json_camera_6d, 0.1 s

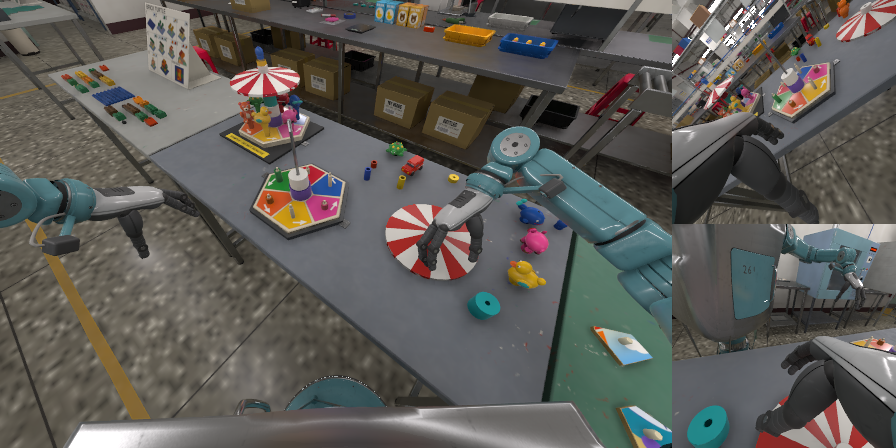R 231 71 446, 9 93 35, -99 13 -10, 74, tips 15 2 124, 21 91 125, 4 91 126. L -342 14 461, 1 61 80, -47 70 -53, 96, tips 15 12 123, 21 -106 124, 4 -106 125. Base. Camera 485, 0 -61 -79
{"right": {"position": [0.231, 0.071, 0.446], "rotation": [0.141, 0.334, -0.932, -0.986, 0.131, -0.103], "gripper": 0.074, "thumb": [0.015, 0.002, 0.124], "index": [0.021, 0.091, 0.125], "middle": [0.004, 0.091, 0.126]}, "left": {"position": [-0.342, 0.014, 0.461], "rotation": [0.883, 0.370, -0.288, -0.469, 0.704, -0.534], "gripper": 0.096, "thumb": [0.015, 0.012, 0.123], "index": [0.021, -0.106, 0.124], "middle": [0.004, -0.106, 0.125]}, "base": [0.000, 0.000, 0.000]}

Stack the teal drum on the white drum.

{"right": {"position": [0.264, 0.099, 0.432], "rotation": [0.263, 0.288, -0.921, -0.948, 0.253, -0.192], "gripper": 0.074, "thumb": [0.015, 0.002, 0.124], "index": [0.021, 0.091, 0.125], "middle": [0.004, 0.091, 0.125]}, "left": {"position": [-0.342, 0.014, 0.461], "rotation": [0.884, 0.370, -0.287, -0.468, 0.704, -0.534], "gripper": 0.096, "thumb": [0.015, 0.012, 0.123], "index": [0.021, -0.106, 0.124], "middle": [0.004, -0.106, 0.125]}, "base": [0.000, 0.000, 0.000]}
